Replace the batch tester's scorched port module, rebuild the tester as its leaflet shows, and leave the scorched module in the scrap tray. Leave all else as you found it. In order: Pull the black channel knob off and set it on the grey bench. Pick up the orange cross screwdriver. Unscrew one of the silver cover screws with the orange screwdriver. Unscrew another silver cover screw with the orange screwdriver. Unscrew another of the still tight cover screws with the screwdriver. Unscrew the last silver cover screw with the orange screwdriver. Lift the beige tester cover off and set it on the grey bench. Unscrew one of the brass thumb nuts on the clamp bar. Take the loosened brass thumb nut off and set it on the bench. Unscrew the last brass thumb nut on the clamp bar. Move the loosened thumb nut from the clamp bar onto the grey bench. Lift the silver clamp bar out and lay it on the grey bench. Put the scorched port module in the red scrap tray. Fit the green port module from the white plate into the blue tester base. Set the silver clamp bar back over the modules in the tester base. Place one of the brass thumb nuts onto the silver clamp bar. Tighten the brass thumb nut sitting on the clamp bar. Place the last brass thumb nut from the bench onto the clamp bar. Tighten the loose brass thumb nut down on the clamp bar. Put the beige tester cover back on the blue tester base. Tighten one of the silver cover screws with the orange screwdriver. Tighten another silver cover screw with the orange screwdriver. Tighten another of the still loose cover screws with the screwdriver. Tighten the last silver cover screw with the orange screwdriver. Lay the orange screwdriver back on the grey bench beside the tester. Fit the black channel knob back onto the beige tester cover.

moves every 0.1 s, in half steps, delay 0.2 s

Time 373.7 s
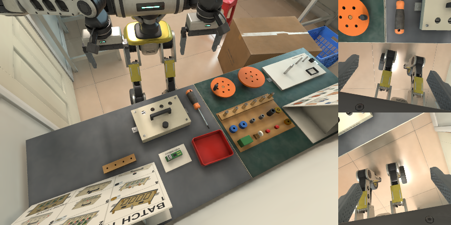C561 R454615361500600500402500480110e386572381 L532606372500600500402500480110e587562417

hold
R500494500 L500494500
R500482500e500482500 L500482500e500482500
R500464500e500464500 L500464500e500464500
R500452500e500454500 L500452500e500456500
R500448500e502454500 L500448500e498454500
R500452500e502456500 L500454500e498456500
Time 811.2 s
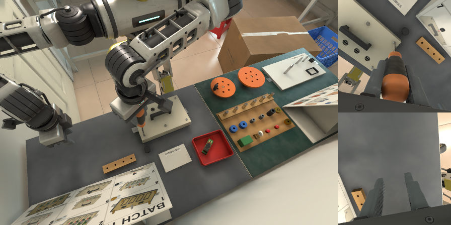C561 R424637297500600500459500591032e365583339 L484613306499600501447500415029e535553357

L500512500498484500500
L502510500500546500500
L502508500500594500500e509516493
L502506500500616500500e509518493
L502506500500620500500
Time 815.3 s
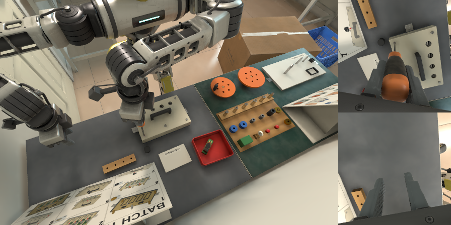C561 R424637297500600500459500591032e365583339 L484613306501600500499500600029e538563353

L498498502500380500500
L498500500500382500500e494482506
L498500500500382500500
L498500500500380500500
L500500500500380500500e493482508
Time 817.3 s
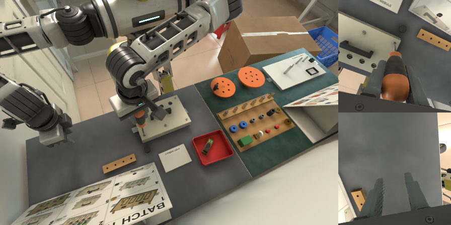C561 R424637298500600500459500591032e365584339 L484615306500600501412500452029e536555356

L502506498500610500500e506516494
L502506498500612500500
L500506498500612500500
L502506498500610500500e506516496
L502506498500610502500
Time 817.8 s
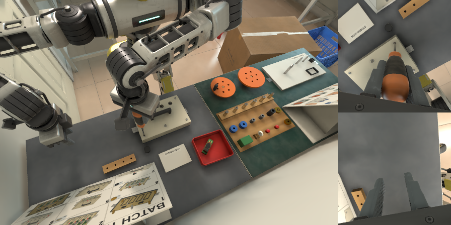C561 R424637297500600500459500591032e365583339 L484615306500600501413500550029e537559354

L500506498500612502500
L500506498500612500500e502512496
L498506498500610500500
L498506498500612500500
L498506498500612500500e502514496
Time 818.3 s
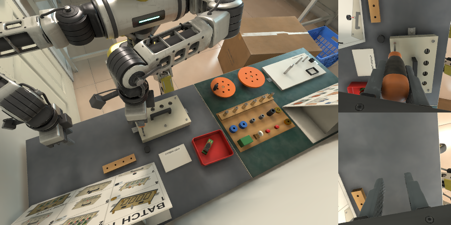C561 R424637297500600500459500591032e365583339 L485615306501600500497500600029e539563353

L500506498500612502500
L500506498500606502500
L498506498500570500500
L498506500
L500506500500510500500
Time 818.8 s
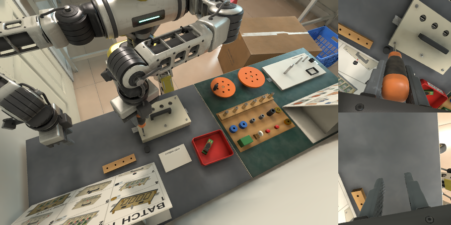C561 R424637298500600500459500591032e365583339 L485615306500600499581500558029e539566352

L500506500
hold
R506498500502500498497 L498502500500504500500e500494502
R532488502505500490500 L500486500500486500500
R560474506507500480500 L500466500500464500500
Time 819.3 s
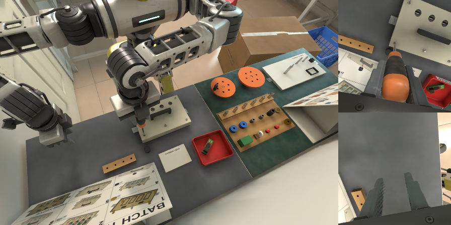C561 R424637298500600500459500591032e365583339 L485615305500600499587500550029e539567352

R584462510512500473500 L508446503500436502500
R600456511514500469500 L514444505500416506500e515466513
R607454511514500467500 L524462506499406514500e543472517
R607454511514500467500 L530480506499402522500e569488521
R605452511516500467500 L536492508500402528500e583500524
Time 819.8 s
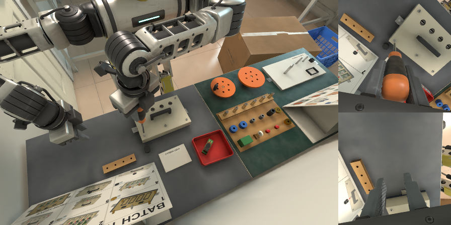C561 R441629299519598508459500591029e369583331 L486605306499600499557502582029e540560354

R605452511516500467500e535492458 L540498509506402530500e586504530
R605450511514500465500 L541500511510402533500e582506532
R604450511514500465500 L539498511514404535500e578508535
R604452511514502467500 L539496511520406535500e572510539
R602452511514502467500 L542496509524408538500e567510543
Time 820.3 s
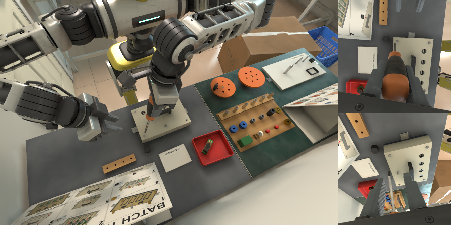C561 R470616302547585521459500591029e379582318 L496603308477597491468502595029e561559361

R590456510512500471500 L542498509527408540500e565516544
R572464507510500477500 L541496511531410542500e563518548
R540480503505500484500 L539496511537414543500e557512552
R512494501 L540496509539418543500
L536496508537428541500
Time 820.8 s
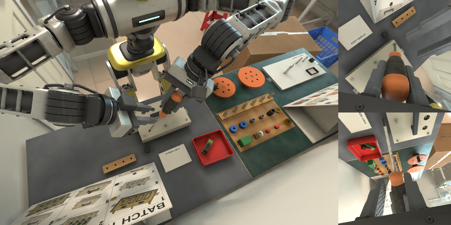C561 R495604305568566530459500591029e390582309 L507602311455587482414463534029e580563373

L530496508534442534500
L518498503521466519500
hold
hold
R500500500
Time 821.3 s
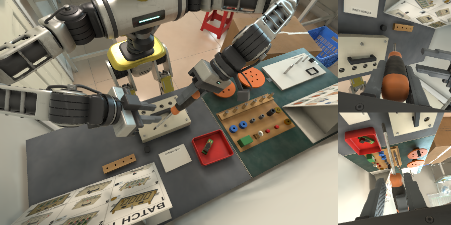C561 R497603305570564531460500591029e391582309 L515601313440577476430436469029e590566384

R502502500
R514512505 L500498500500500502500
R525522512
R533528516
R535532516
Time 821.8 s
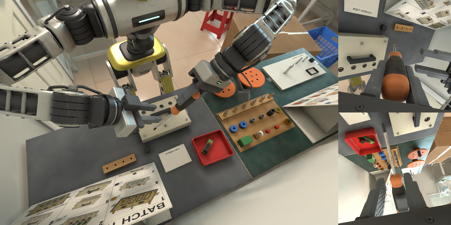C561 R498604305570564531460500591029e391582308 L515601313440577476430436469029e590567384

R533530514
R529526512
R518516507
hold
hold
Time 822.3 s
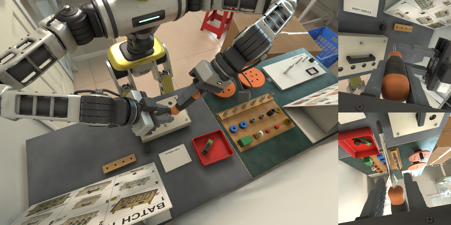C561 R507612309570564531459500591029e398585304 L515601313440576476430435469029e590567384

R500498500500500500471
hold
R500500500
hold
hold
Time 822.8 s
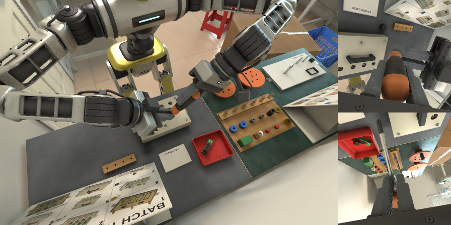C561 R508613309570564531460500592005e398585304 L515601313440576477430435469029e590567384

hold
L502500498500500500521
hold
hold
hold
L508490505
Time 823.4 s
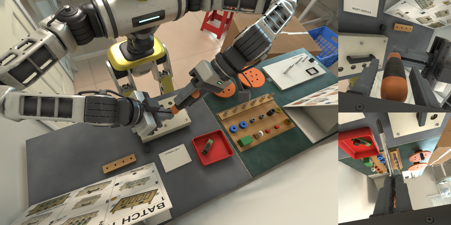C561 R508613310570564531460500591005e398585304 L515601313440576476430435469050e590567384

L521472511
L539454519
L554440528e517478543
R509506509490492503500 L565448544503500492500
R525520522474478506500 L572470561507500478500
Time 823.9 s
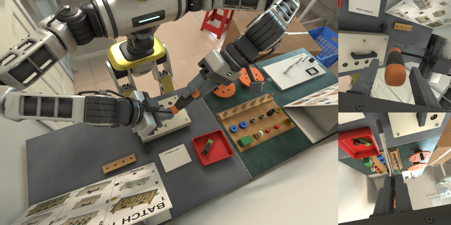C561 R508613310570564531459500591005e398585304 L521594316440576476430435469050e592566387

R542538537457462511500 L575488571512500471500
R555550546443446516500 L577498575514500469500
R563554552438434522500e634470471 L577502577514500469500e512482555
R564556556442428524500e650468482 L577502577514500469500e510484557
R564556556448422525500e656474500 L577500579514500469500e508490555
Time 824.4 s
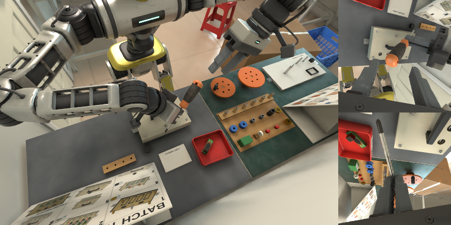C561 R518622318553581526430524568005e413583299 L541587333458589483419454464050e596560402

R564554556456420527500 L577500579514500469500e509498553
R563554554464416530500 L579500577514500469500e507500553
R561556554470412534500 L579498577514500469500
R551566548478426529500 L571498573514500471500
R536582534489454517500 L560498562512500475500
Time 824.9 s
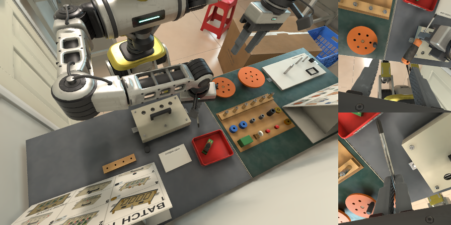C561 R535638333513598512402514489005e456577300 L562587354484599494410483460050e599558418

R517584517495480508500 L541500541507500482500
R506572506498494502500 L519500517
R502552502
R500534500
R500518500502500500513
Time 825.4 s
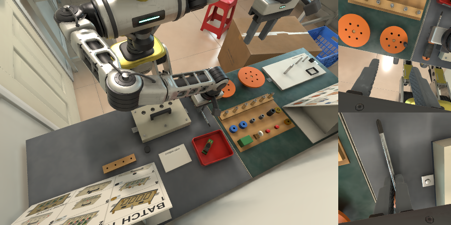C561 R542657339497600505409500459005e477586311 L573587366499600500409499460050e600560427

R500508500
R500502500500500500500
hold
hold
hold
R500470500
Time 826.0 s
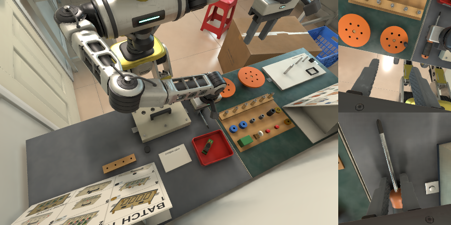C561 R542661339498600505409500459018e478588312 L573587366500600500409500460050e600560426

R500440500500500500522
R496416498
R485408491
R456438467
R429478445498500498500
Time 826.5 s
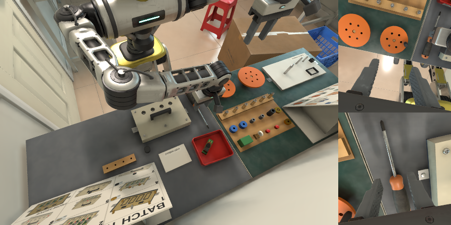C561 R541647339498600505409500459040e476582311 L573587366500600500409500460050e600560426

R414500434
R410506432498500500500
R412506432e408492470
R412506434498500500500
R412506434
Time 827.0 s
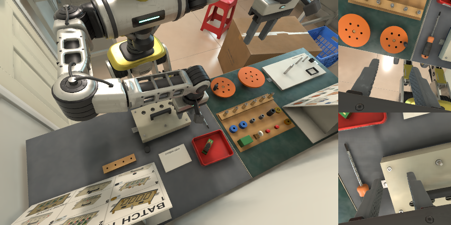C561 R521642323499600503409501459040e456577300 L573587366500600500409500460050e600560426

R412508434498500500500
R412508434496500502500
R414506434
R424504441498500500500
R439504454
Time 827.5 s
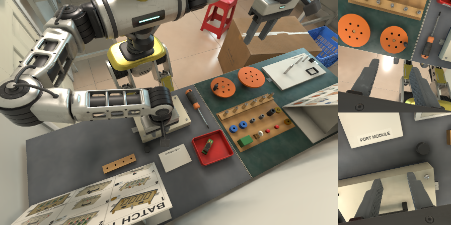C561 R497644305500600501409500459040e429577297 L573587366500600500409500460050e600560426

R466504474
R489502491e490490503
Re502492500
hold
hold
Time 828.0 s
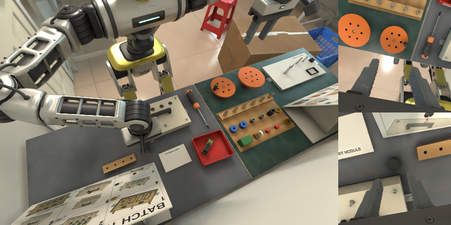C561 R486645297500600500409500459040e415578298 L573587366500600500409500460050e600560426

R502522496
R505544492
R503562490
R503566490
R502554496
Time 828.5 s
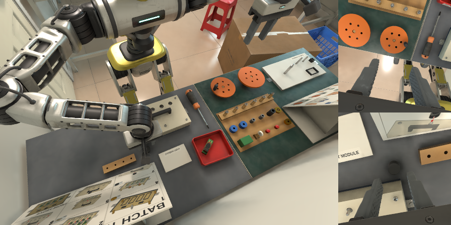C561 R487651296500600500409500459040e416580298 L573587366500600500409500460050e600560426

R500536500
R500518500
hold
hold
R500500500500500500460
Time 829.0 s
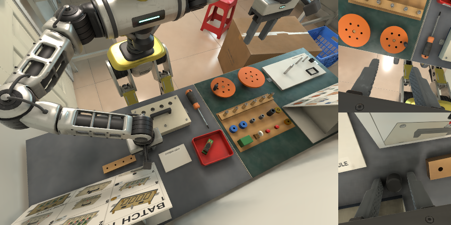C561 R487662295500600500409500459040e418585297 L573587366500600500409500460050e600560426

hold
hold
hold
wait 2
R500474500
R500444500
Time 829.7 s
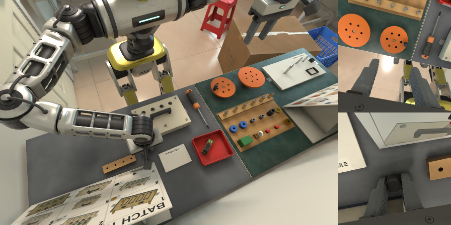C561 R487662295500600500409500459023e418586297 L573587366500600500409500460050e600560426

R502420502
R507412509e500458502
R530432532e526464498
R554464558500500500500e553476493
R565486571
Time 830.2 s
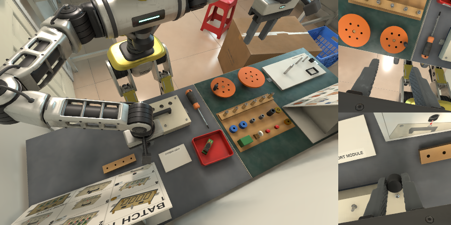C561 R488644296500600500409500460023e416579298 L573587366500600500409500460050e600560426

R565496573
R550508559
R536514538
R517512517
hold
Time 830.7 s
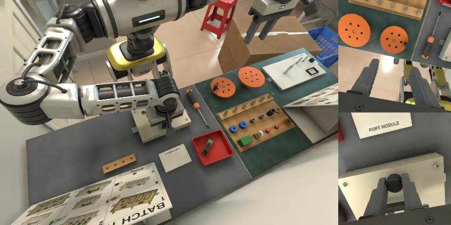C561 R504642314500600500409500459023e433576297 L573587366500600500409500460050e600560426

R500500500
hold
R500502502
R497514508
R495524514
R495524512
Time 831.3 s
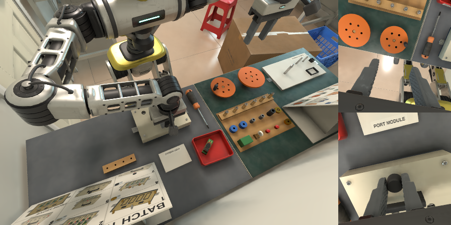C561 R505643315500600500409500459023e436576297 L573587366500600500409500460050e600560426

R498520504
R500518500
R500516500
hold
R500502500
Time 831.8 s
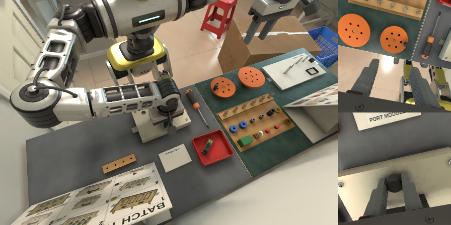C561 R504649317500600500409500459023e437579296 L573587366500600500409500460050e600560426

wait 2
R500508500
R500514500
R500520500
R500524500
R500524500
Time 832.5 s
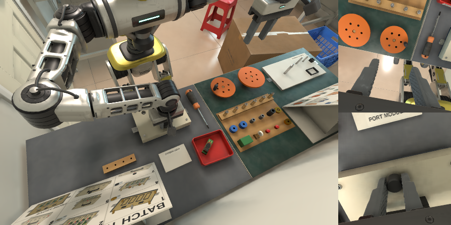C561 R504650317500600500409500459023e437580296 L573587366500600500409500460050e600560426

hold
hold
R500516500
R500510500
R500502500
R500496500
